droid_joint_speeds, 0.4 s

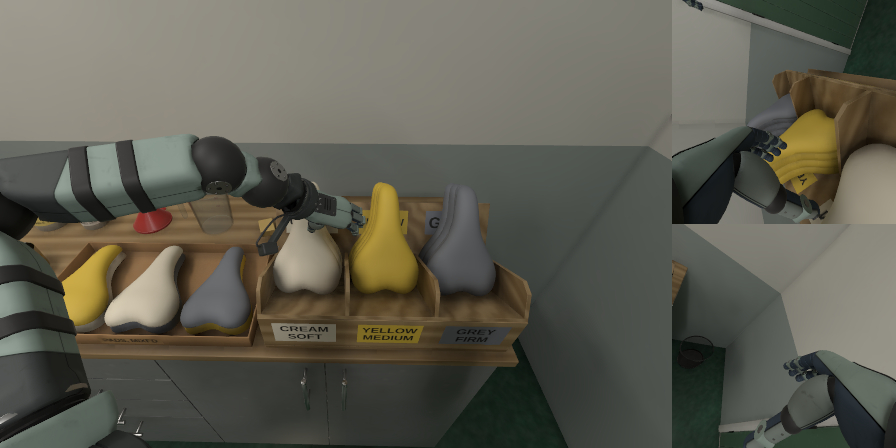R joints 167 -11 -57 96 -43 -39 15, 446 -411 1341, 0 -1 -100, 91 -42 1, 81, tips 13 -10 103, 18 89 104, 3 90 105, -11 90 102. L joints 140 55 51 115 40 -6 -105, 530 207 1154, 47 19 -86, -37 93 1, 71, tips 12 3 105, 18 -81 106, 3 -81 105, -11 -82 102. Torso joints 806. Base. Head 23 41. Camera 132 34 1548, 69 29 -66, 39 -92 0

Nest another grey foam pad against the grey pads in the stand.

[-0.01, 0.00, 0.00, 0.01, 0.00, 0.01, 0.00, 0.00, 0.000, 0.000, 0.000, 0.000, 0.000, 0.000, 0.000, 0.000, 0.000, 0.000, 0.000, 0.000, 0.24, 0.52, -0.25, -0.30, 0.37, -0.65, -0.52, 0.12, 0.000, 0.000, 0.000, 0.000, 0.000, 0.000, 0.000, 0.000, 0.000, 0.000, 0.000, 0.000, 0.003, 0.000, 0.000, 0.000, 0.00, 0.00]
